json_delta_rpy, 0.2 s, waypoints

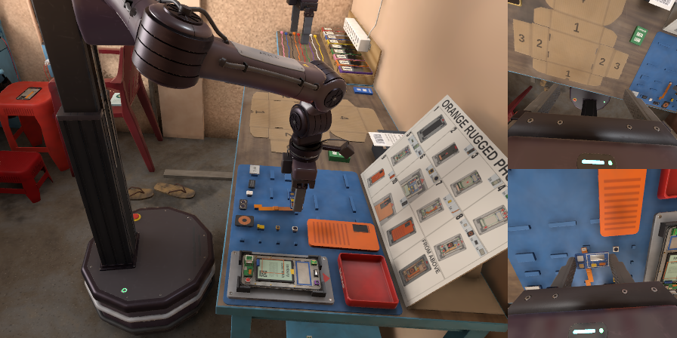R 428 -407 65, 0 1 -100, -19 -98 -1, 57. L 511 16 314, 0 0 -100, 0 -100 0, 110. Base. Camera 200 -1003 607, 16 78 -60, 99 -16 6

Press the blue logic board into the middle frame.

{"right": {"position": {"x": -9.3, "y": -63.0, "z": -0.1}, "rotation": {"roll": -0.2, "pitch": 0.0, "yaw": 0.0}, "grip": 0.47}, "left": {"position": {"x": 0.3, "y": 1.0, "z": -0.4}, "rotation": {"roll": 0.0, "pitch": 0.1, "yaw": 0.0}}}
